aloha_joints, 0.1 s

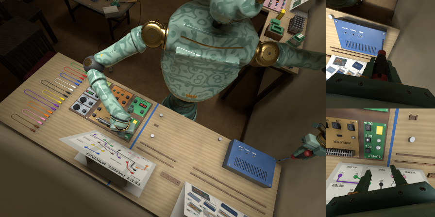R joints 39 59 -53 111 95 -105 77, 391 -318 132, 0 0 -100, 1 100 0, 54. L joints 55 97 -62 101 116 -70 5, 393 539 266, 30 -10 -95, 30 95 -1, 33. Torso joints 396. Base. Camera 660 -163 1034, -45 2 -89, -14 98 10
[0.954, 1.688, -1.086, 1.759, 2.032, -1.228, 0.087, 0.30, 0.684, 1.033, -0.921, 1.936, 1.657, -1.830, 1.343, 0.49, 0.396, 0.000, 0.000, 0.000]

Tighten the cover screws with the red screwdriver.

[0.951, 1.608, -1.009, 1.784, 1.875, -1.318, 0.576, 0.21, 0.683, 1.034, -0.921, 1.936, 1.657, -1.829, 1.342, 0.49, 0.396, 0.000, 0.000, 0.000]
